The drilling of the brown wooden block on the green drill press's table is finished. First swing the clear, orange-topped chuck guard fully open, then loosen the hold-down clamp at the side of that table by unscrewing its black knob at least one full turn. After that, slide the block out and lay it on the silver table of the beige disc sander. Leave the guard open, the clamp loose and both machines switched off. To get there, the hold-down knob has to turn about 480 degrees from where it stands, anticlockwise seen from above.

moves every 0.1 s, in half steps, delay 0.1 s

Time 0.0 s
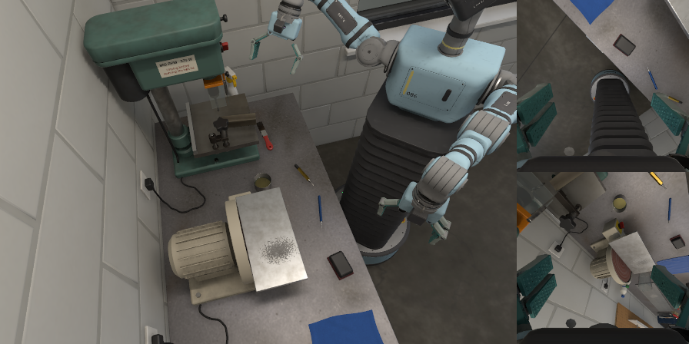C557 R496664450467587465590519462120e531641522 L577694331500600500414500552120e618654371

hold
R506504487495498497500 L497494493496500502500
R513510467488494489500 L491488484488500506500e495514497
R519514452483492483500 L484478474482500512500e492530494
R524514441477492477500 L478472465474500516500
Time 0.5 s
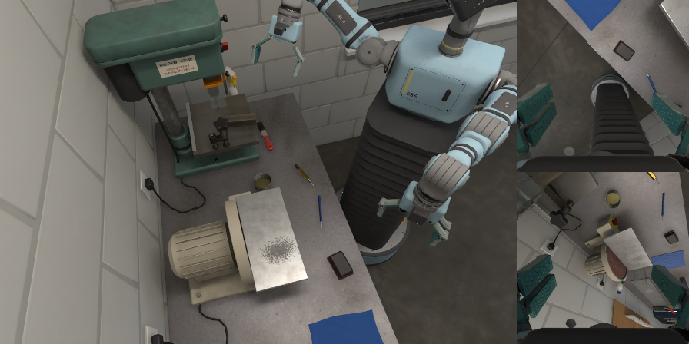C557 R498666445474587458593510464120e530642520 L576691328496600493414500552120e618657371

R527510436474492475500 L474464457470500518500
R529510437472492473500 L472466456470500518500
R531506441472492473500 L474464457469500520500
R533502442472494473500 L474462457466500520500
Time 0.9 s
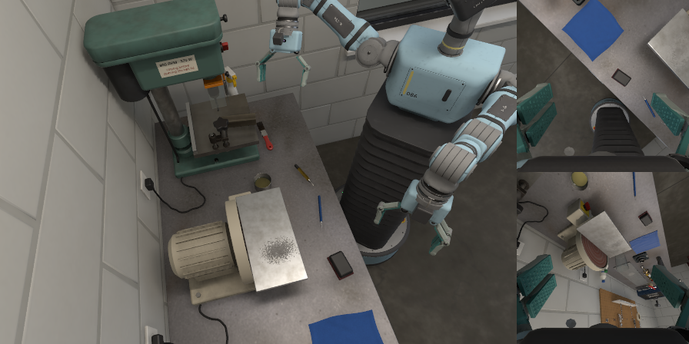C557 R504668432493581442594485469120e525645518 L570683319483594472414500552120e617662370

R527498451474496475500 L477468462471500517500
R522498462479496478500 L483476471479500512500
R514496473486498485500 L490486483487500508500
R506498487493500493500
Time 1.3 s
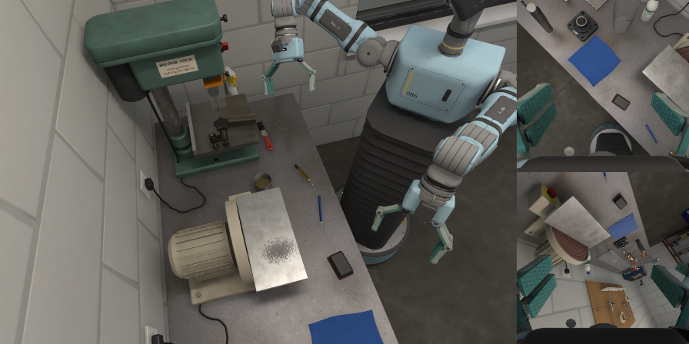C557 R509668423506572431591467474120e522649516 L567678313475587458414500552120e616665370

L498498499
hold
hold
hold
R503498495498500496500
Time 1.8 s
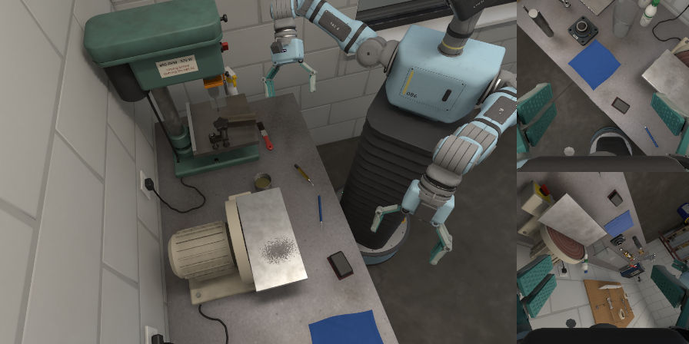C557 R509668423507571430591466474120e521650516 L566678313474587457414500552120e616665370

R513496477489498485500 L501500498
R525490449475500466500
R534478423459504443500
R529462408448510417500
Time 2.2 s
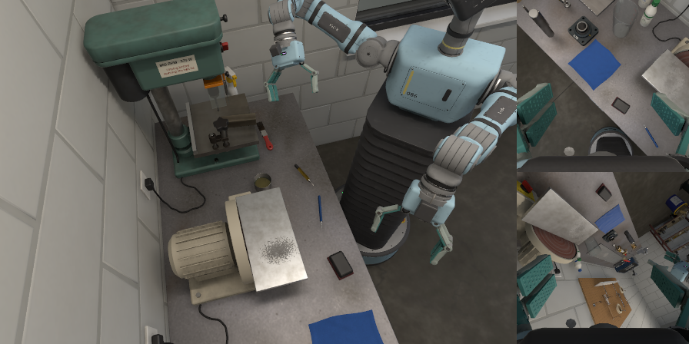C557 R513666416518560422583448479120e518654514 L566678313474587457414500552120e616665370

R503448405440522393500
R456448416441534374500e464608471
R405474434448546361500e474614470
R359524454462556355500e490620476
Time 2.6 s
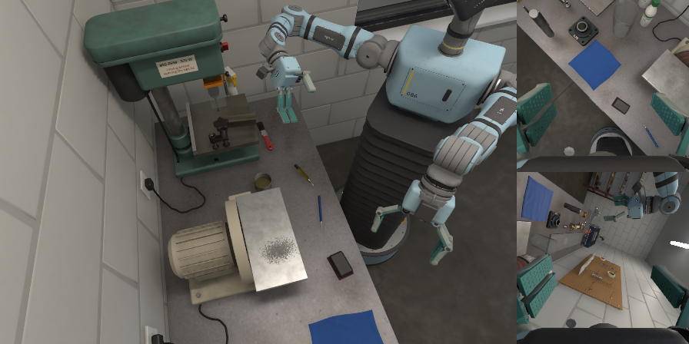C557 R510657398528503404515401502120e511674508 L566678313474587457414500552120e616665370

R337586475475562354500e501620481
R350636496489560366500
R384666512502554382500
R426656519509544406500
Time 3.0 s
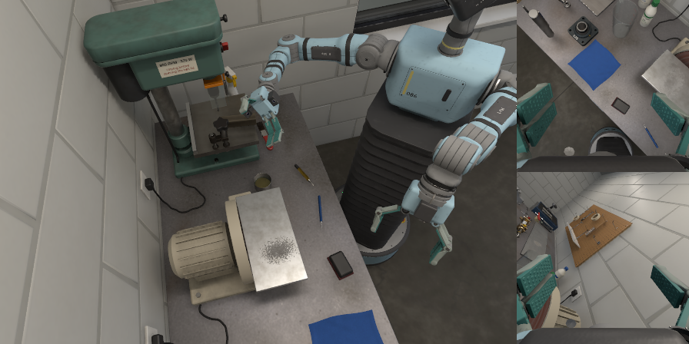C557 R479677394476484404429435528120e514697505 L566678313474587457414500552120e616665370

R459626520511532432500
R483572515508516464500
R495526507505506486500
hold
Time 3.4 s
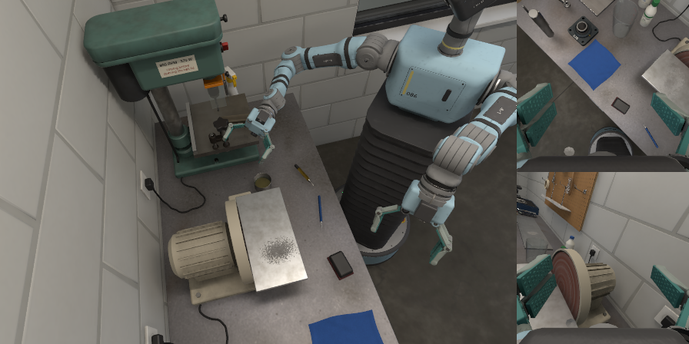C557 R471699397456502410415466541120e516703505 L566678313474587457414500552120e616665370

hold
hold
hold
L502502501
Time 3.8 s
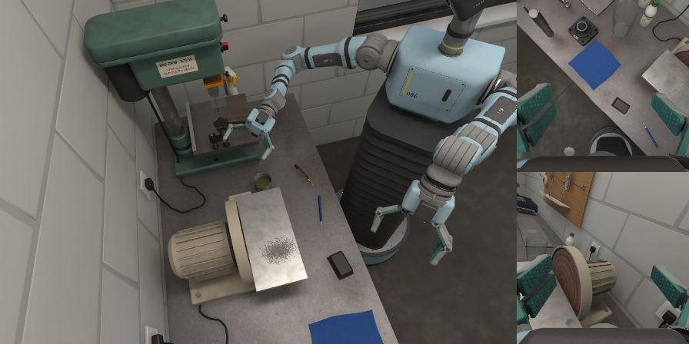C557 R471699397456504410415467541120e516702505 L566678313474587458414500552120e616665370

Re497498501 L502506501e500510500
L500510500e502512501
L500512500
R500498500e494500501 L500512500e500514500
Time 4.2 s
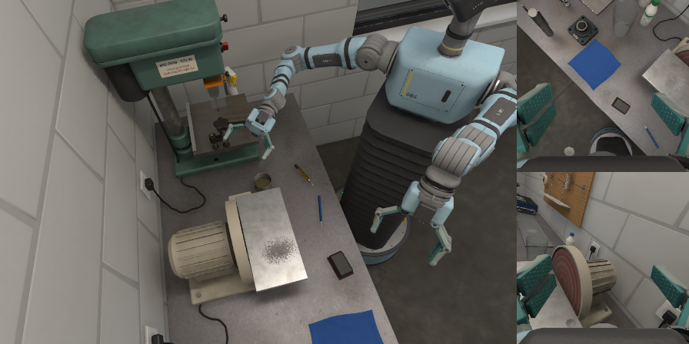C557 R471699397456504410415467541120e515703505 L566680313474587458414500552120e616667370

Re493500503 L500514500e500516500
Re493502503 L502520501e500522500
Re492502502 L502520501e500522500
Re492504502 L500522500e500524500
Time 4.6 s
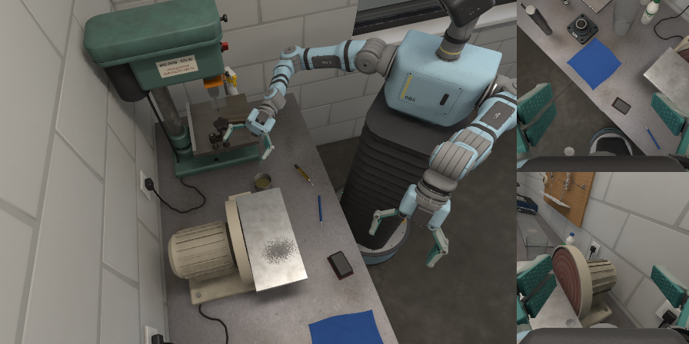C557 R471699397456504410415467541120e514703506 L566684313474587457414500552120e616671370

Re493506500 L500526500e500526500
R500496500e493506500 L501526498e500528500
Re493508500 L503530499e500532500
Re493512500 L502532501e500534500
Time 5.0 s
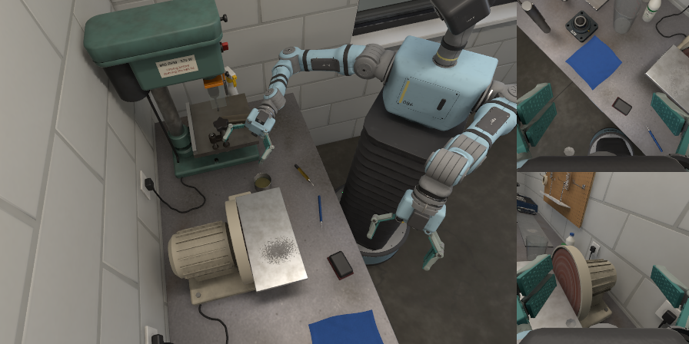C557 R471699397456504410415467541120e513704506 L566690313474587457414500552120e616677370

Re494516498 L500534500e502536501
Re494520498 L500536500e500536500
Re495526497 L500538500e500540500
Re495534494 L502540501e500542500
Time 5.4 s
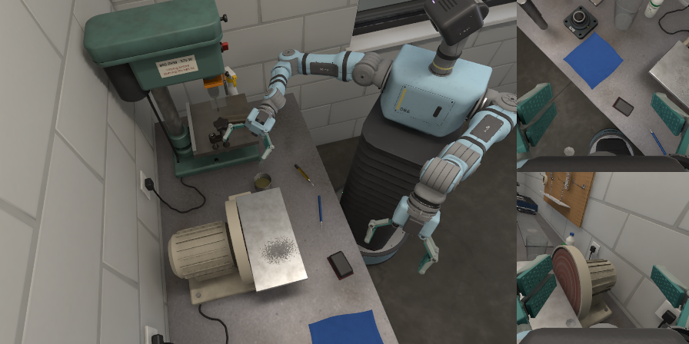C557 R471699397456504410415467541120e512708506 L566699313474587457414500552120e616685370

Re495542489 L500538500e500542500
R500498500e496552485 L500542500e500544500
Re495558482 L500544500e500546500
R500498500499502502500e494562477 L503544499e500546500
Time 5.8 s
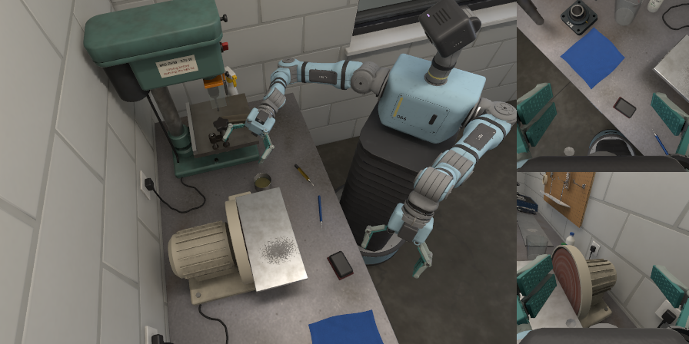C557 R471699397456504410415467540120e511717503 L566708313474587457414500552120e616694370

Re493562471 L503544499e500546500
Re493560468 L500546500e500548500
Re491556467 L500548500e497548501
Re492554465 L500548500e498550499
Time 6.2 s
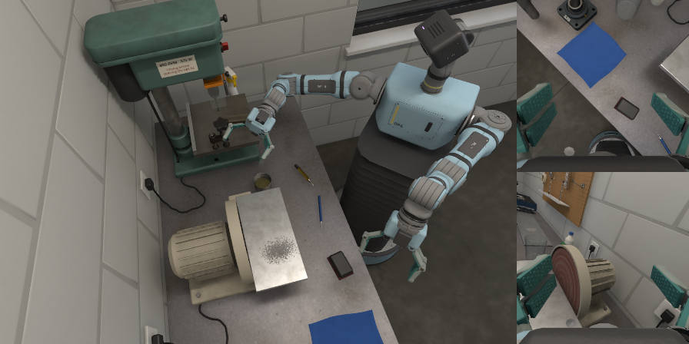C557 R471699397455504411415466541120e509730497 L566718313474587457414500552120e616705370

Re492552463 L500546500e500548500
Re491550460 L500542500e500544500
Re492546458 L502542501e500544500
Re492542458 L503540499e500542500
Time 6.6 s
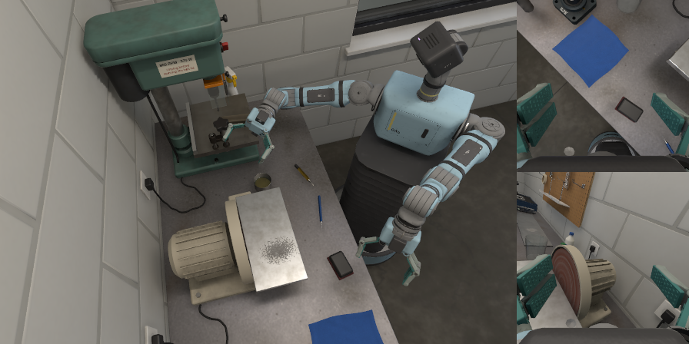C557 R471699397455504411415466541120e507740489 L566727313474587457414500552120e616714370

Re494538457 L501540498e500542500
Re492534458 L500538500e500538500
Re495532458 L500540500e500540500
Re495528458 L500538500e500540500
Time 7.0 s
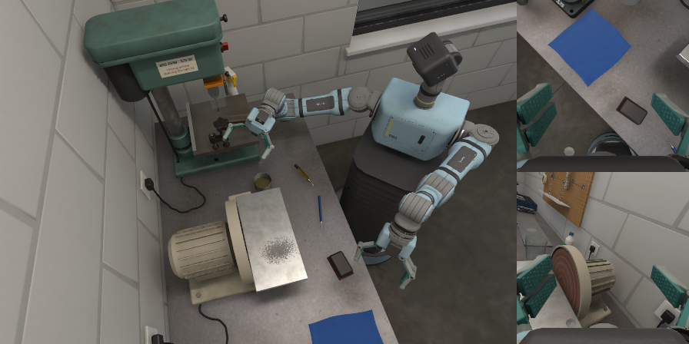C557 R471699397455504411415466541120e506747479 L566736313474587457414500552120e616723370

Re495526458 L502538501e500540500
Re497524459 L502538501e500540500
Re499520460 L500540500e500542500
Re499518463 L500540500e500540500
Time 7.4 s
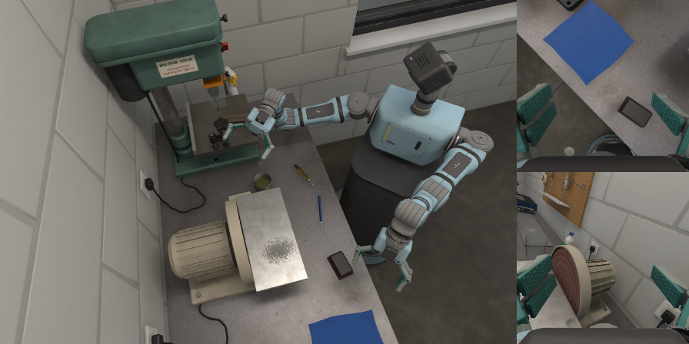C557 R471699397455504411415466541120e505752470 L566744313474587457414500552120e616731370

R503500499500500500500e501516464 L500538500e500538500
Re501514464 L501538498e500538500
R500500500e502512465 L501538498e500540500
R500500500e503512468 L502536501e500538500
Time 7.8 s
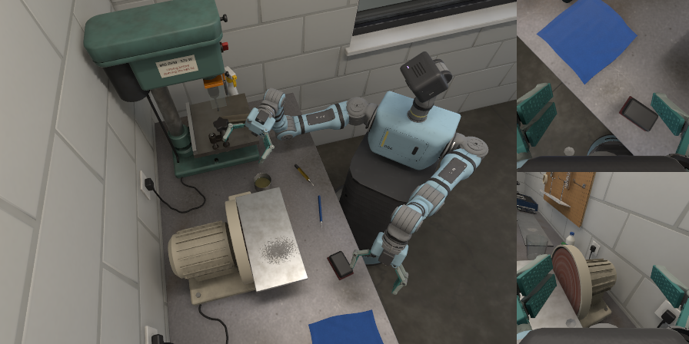C557 R471699397456505410415466540120e506754463 L566753313474587457414500552120e616739370

Re503510471 L502534501e500534500
Re505508472 L500532500e500532500
Re505508475 L500528500e502528501
Re506506477 L500526500e502528501
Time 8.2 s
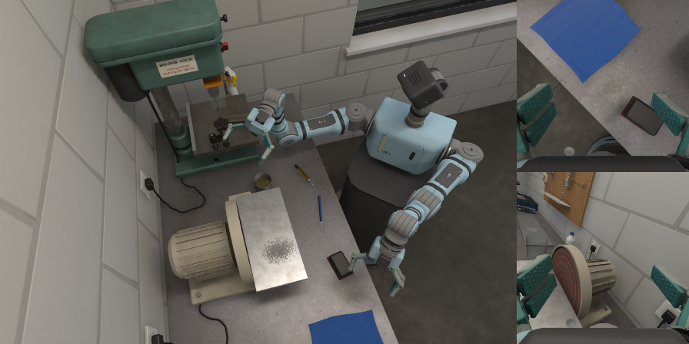C557 R471699397456505410415466540120e507755456 L566759313474587457414500552120e616746370

R502500501e505506482 L500526500e500528500
Re506506485 L500526500e500526500
Re505504489 L500522500e500524500
Re504504491 L502518501e500522500
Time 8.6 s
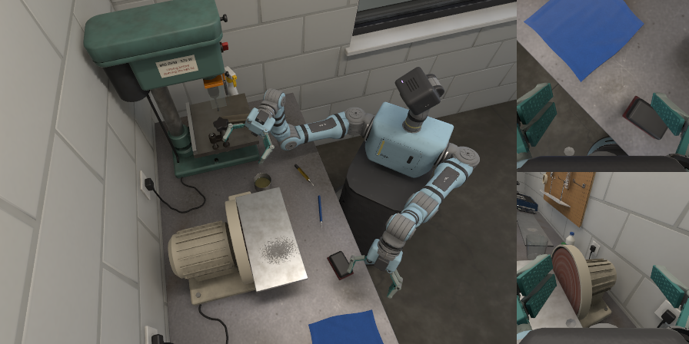C557 R471699397456505410415466540120e508755453 L566765313474587457414500552120e616751370

Re503504492 L502516501e500518500
Re505504493 L500514500e500514500
R500502500 L500512500e502512501
L500508500
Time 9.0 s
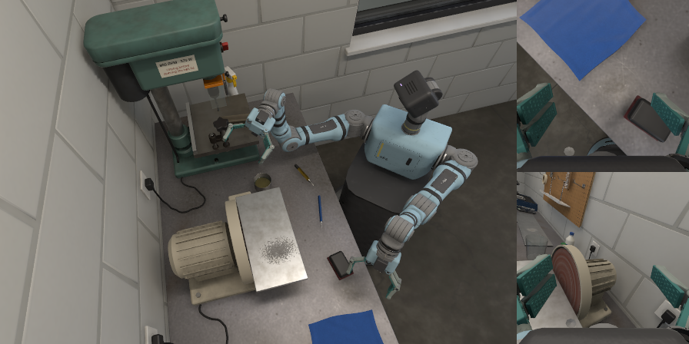C557 R471699397456504411415466540120e509755451 L566768313474587457414500552120e616754370

L500504500
R502500501 L500502500
hold
hold
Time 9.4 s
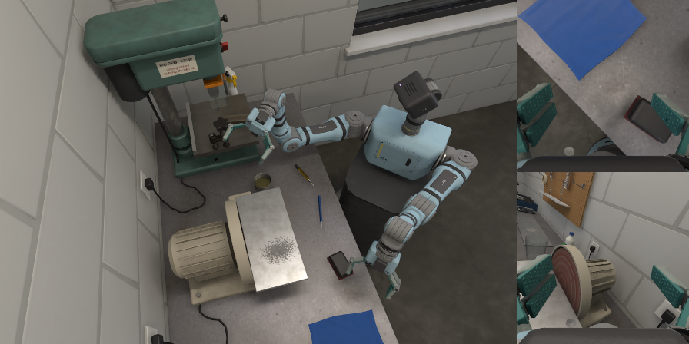C557 R471699397455504411415466541120e509755451 L566768313474587457414500552120e616755370

R504502522497506498494
R506502548493516495483
R507502578492524494500 L502500501
R507502595490528493479
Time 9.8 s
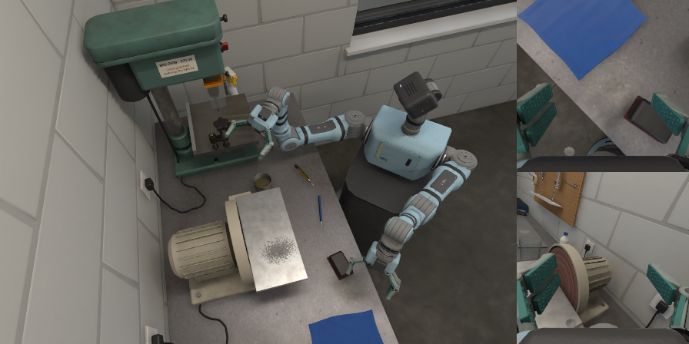C557 R472700406446502416419470551103e507758457 L566768313474587458414500552120e616755370

R506502607487532494500
R507502609487534494485
R508500608489534495500
R508498608488532496487
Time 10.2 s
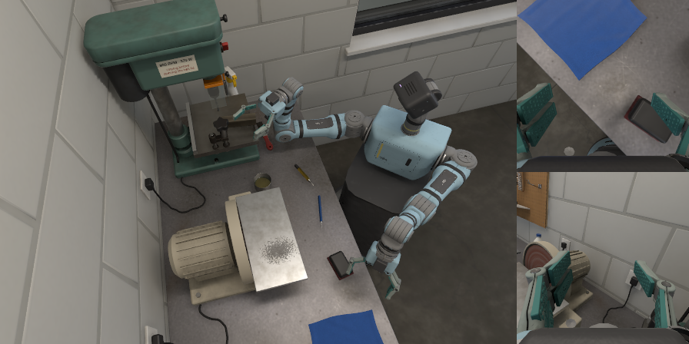C557 R474700429427496431433479572081e504761472 L566768313474587458414500552120e616755370

R506496607485532497500
R506494611485534497487e505496567
R503494612485534497500
R500494609485534497488
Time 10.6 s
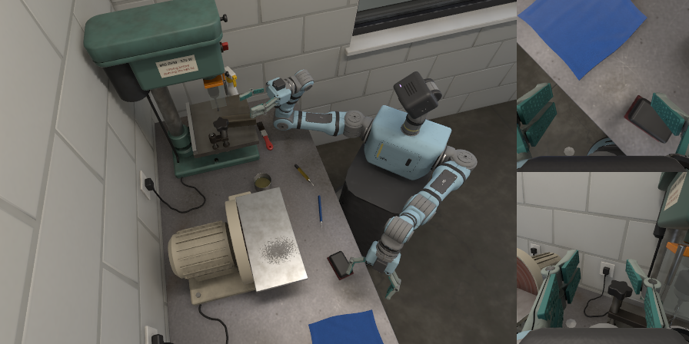C557 R475699452413491451452489587060e505760488 L566768313474587458414500552120e616755370

R494496610486536495500
R486498612489536495489
R478502609493536493500
R472506600494534491495
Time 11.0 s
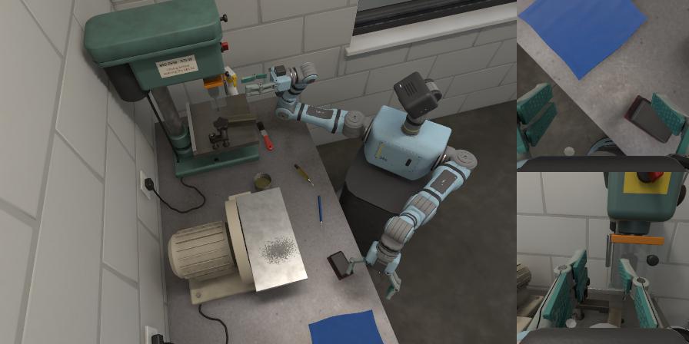C557 R472698475404491475475497597042e509759501 L566768313474587458414500552120e616755370

R474508577496528492500
R478506553497520493500
R488504528
Re500500500
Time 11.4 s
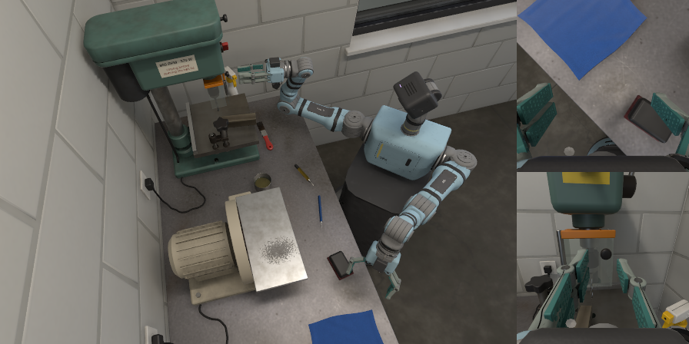C557 R467699487401496488488500599038e511759507 L566768313474587458414500552120e616755370

R501500503500502500500e495502489
R500500500500502500500e496500492
hold
R498500499
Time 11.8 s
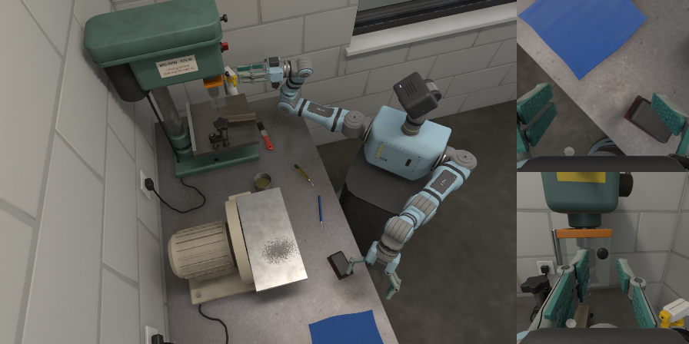C557 R467699487401496489489500599038e511759506 L566768313474587458414500552120e616755370

R484498499
R470498498500500500495e507500515
R462498498e507500515
R463496497500500500491
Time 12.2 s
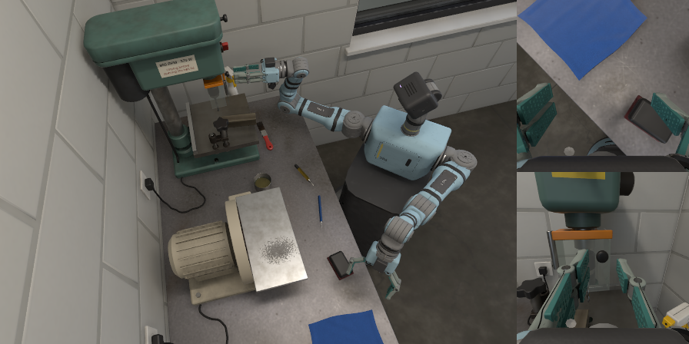C557 R461699486401496490490500599033e512759507 L566768313474587458414500552120e616755370

R470496498
R476498496499500502492
R485498497
R493496500
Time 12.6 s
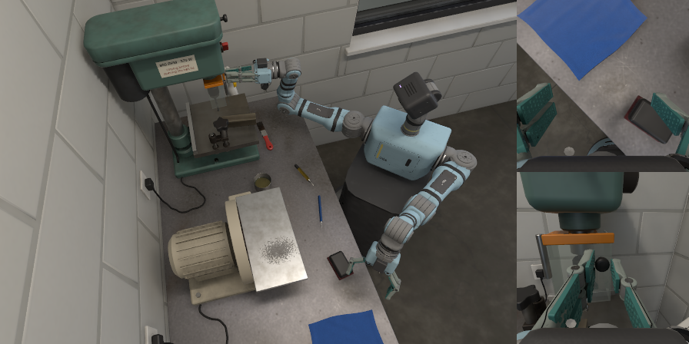C557 R456699486401496490490501599021e511760506 L566768313474587458414500552120e616755370

hold
hold
hold
R500500500500500500490
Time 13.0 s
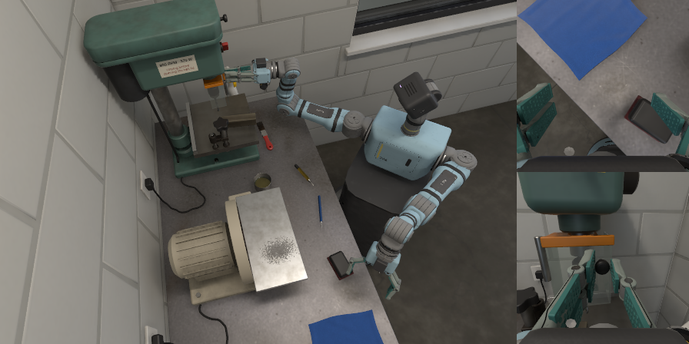C557 R455699486401496490490501599021e510760505 L566768313474587458414500552120e616755370

hold
hold
R501500503
R503500502500506500500
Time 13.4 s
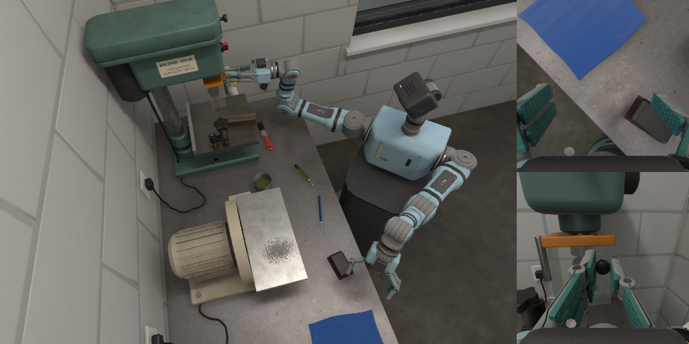C557 R455699485401496490490500599018e510760505 L566768313474587458414500552120e616755370

R508502503500512500500
R513502502500522500500
R519502501500530500500
R521502498498534499500 L499498502
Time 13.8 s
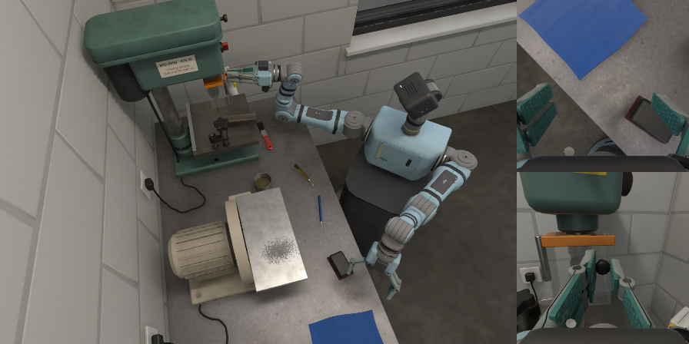C557 R458699485400495506506499600018e506761490 L567768313474587458414500552120e616755370

R522502496498534499500
R522502496498534499500
R523502494498534499500
R525500493497534501500
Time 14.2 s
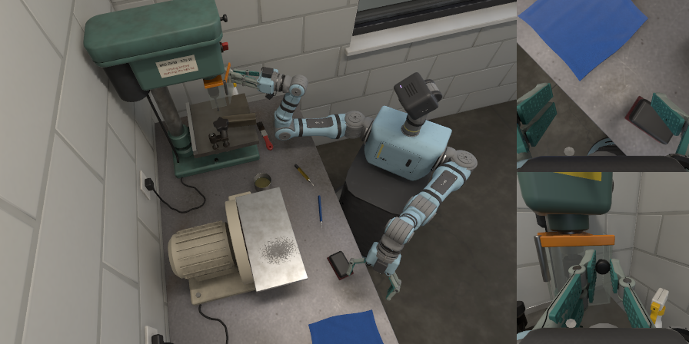C557 R463699483406495533533499594018e505760465 L566768312474587458414500552120e616755370

R523500492497534501500
R522500489498532499500
R524498487498534499500
R524498487498534499500
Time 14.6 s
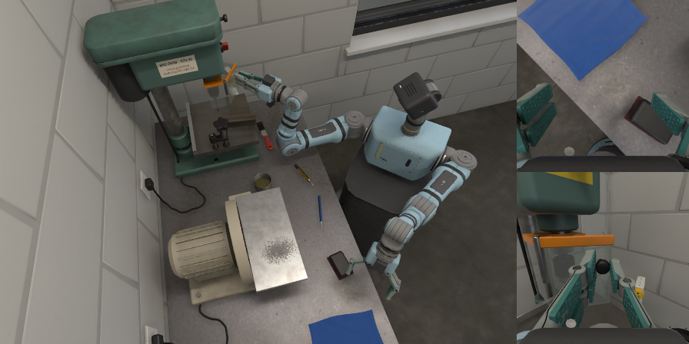C557 R467699480419496559559500581018e510761447 L566768313474587458414500552120e616755370

R523498484500532500500
R521498483500532500500
R521498480500532500500 L502498504
R519498479500530500500
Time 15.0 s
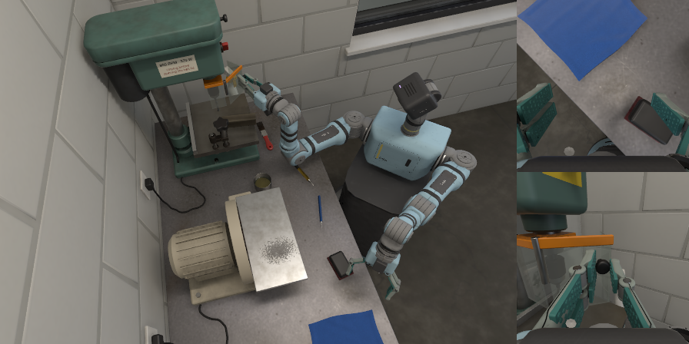C557 R471699476439496579579500561018e515760437 L566768313474587458414500552120e616755370

R518498478500530500500
R514498476500532500500
R512498476501530498500
R510500478501524498500
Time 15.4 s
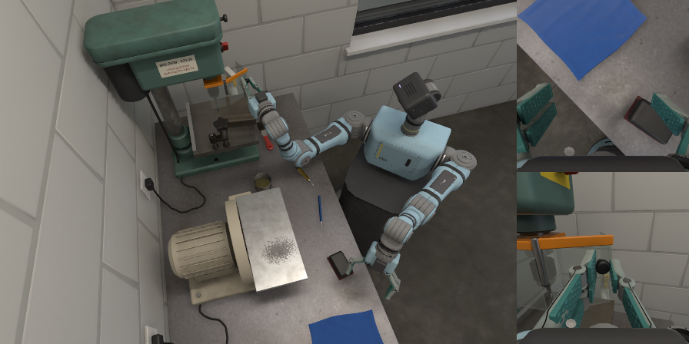C557 R473699470463496593593501537018e519753433 L566768313474587457414500552120e616755370

R507500483501516498500
R505502489501510498516
R503500495501500498500
hold
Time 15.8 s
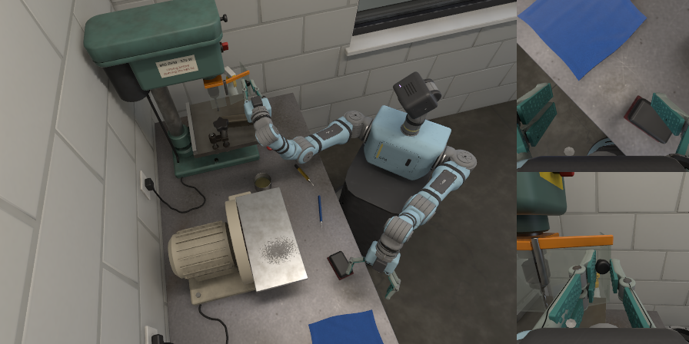C557 R474699468471495596596500529029e520750433 L566768313474587457414500552120e616755370

R500500500500496500500
hold
hold
hold
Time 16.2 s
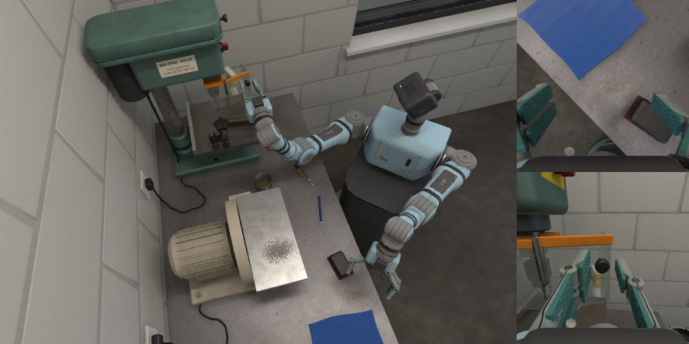C557 R474699468470495595595500530034e520751433 L566768313474587457414500552120e616755370

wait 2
R506500480
R511502459498496499500
R504504452496486495500
R491504457494476491500
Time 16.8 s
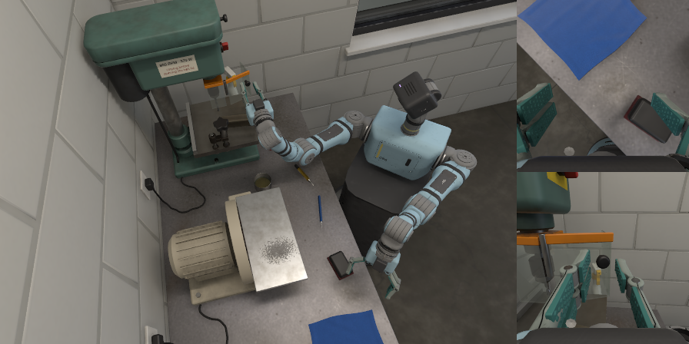C557 R475699463467496594595500533034e523750429 L566768313474587457414500552120e616755370

R470508460492470487500
R452512460490468486500
R445514457491468489500
R446514458492468490500
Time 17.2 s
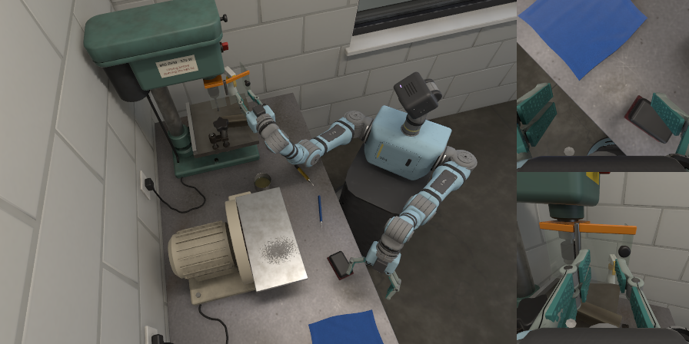C557 R468701454449505586585494552034e526746428 L566768313474587457414500552120e616755370

R460510470494474491500
R477504484496482492500
R490500493498488496500
hold
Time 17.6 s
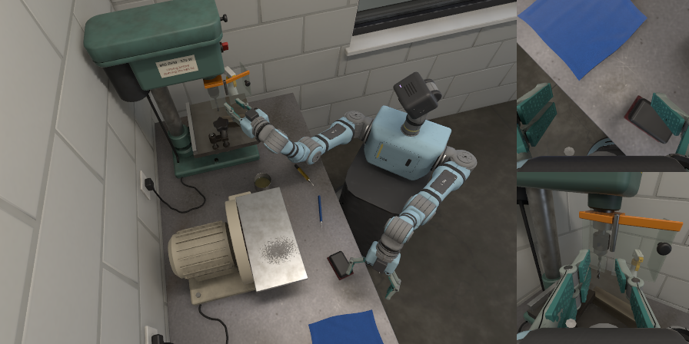C557 R461703448437512577576491564034e526744428 L566768313474587458414500552120e616755370

hold
hold
R499500502 L500498500
L500496500
Re498502499 L500492500e500496500
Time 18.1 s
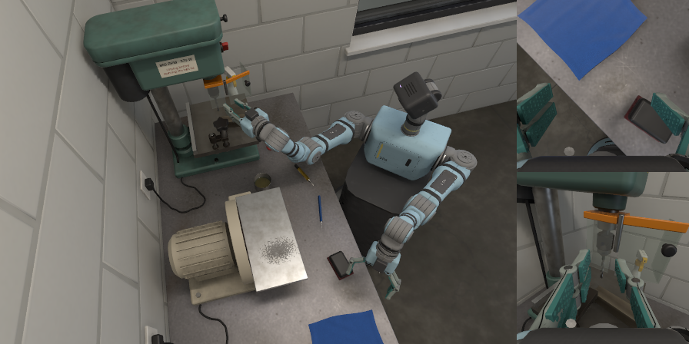C557 R460703448435512575575491566034e526744428 L566768313474587458414500552120e616754370

R502500501 L502490501
Re495504497 L502488501e500490500
R500502500e495504497 L500486500e500488500
Re494502498 L500482500e500484500
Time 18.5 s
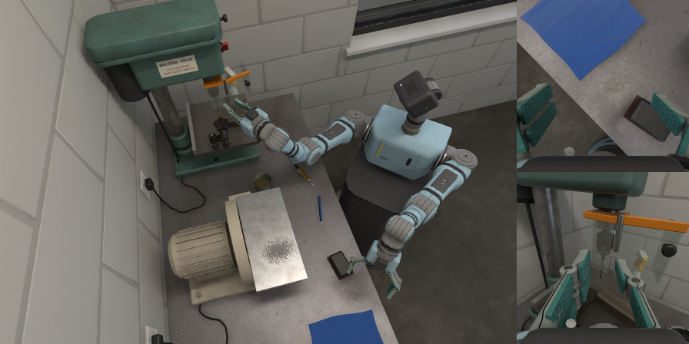C557 R460703448435512575575491566034e525745427 L566766313474587458414500552120e616752370

Re494502498 L500480500e500482500
Re494502498 L500478500e500478500
Re494502498 L500474500e500476500
Re496502499 L500474500e500476500
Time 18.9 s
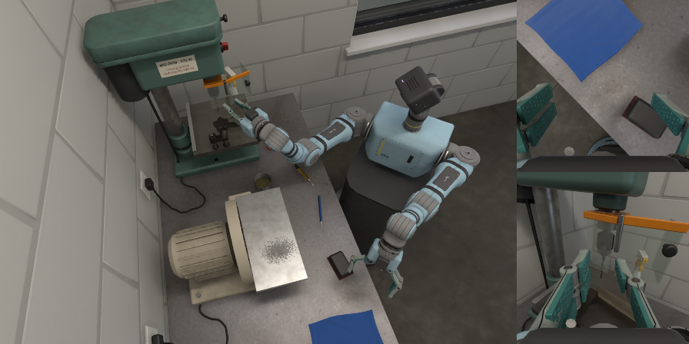C557 R460703448435512575575491566034e524746427 L566761313474587457414500552120e616747370

Re494500501 L500470500e500472500
Re494500501 L502470501e500470500
Re496500502 L500466500e500468500
Re496500502 L500464500e500466500
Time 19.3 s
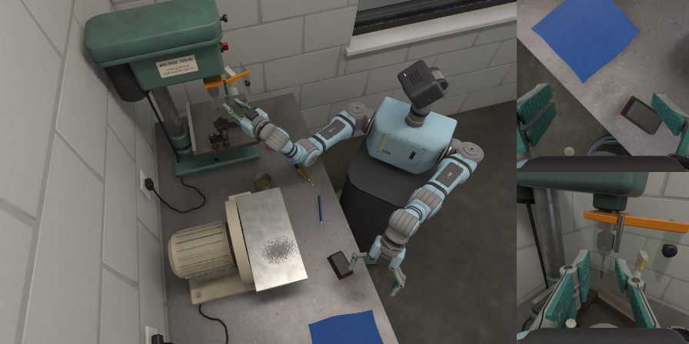C557 R460703448435511575575491566034e522747427 L566755313474587458414500552120e616741370

Re495498504 L500462500e500464500
Re497498505 L502464501e500466500
Re497496505 L500460500e500462500
Re498494506 L500458500e500458500
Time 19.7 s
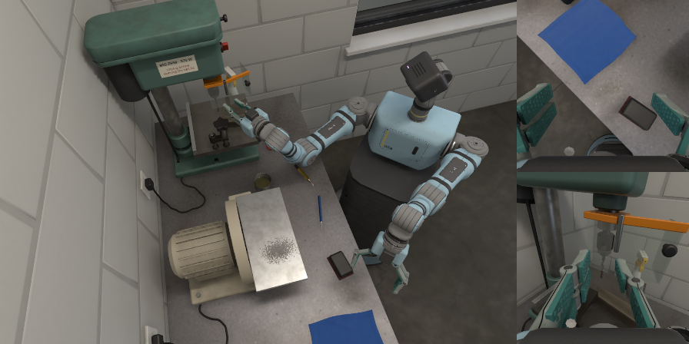C557 R460703448435511575575491566034e522747428 L566747313474587458414500552120e616732370

Re497494508 L500458500e500458500
R500502500e499494509 L500456500e500458500
Re499492509 L500454500e500458500
Re500490510 L500454500e500456500
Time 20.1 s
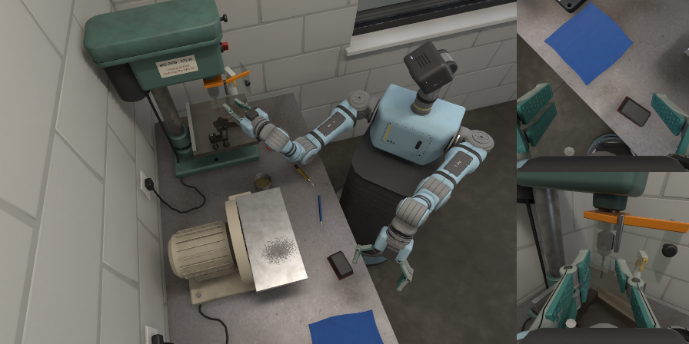C557 R460703448435511575575491566034e521746431 L566737313474587458414500552120e616723370

Re500490510 L502454501e500456500
Re502490511 L502454501e500454500
Re502488511 L501452498e500452500
Re502488511 L501452498e500452500
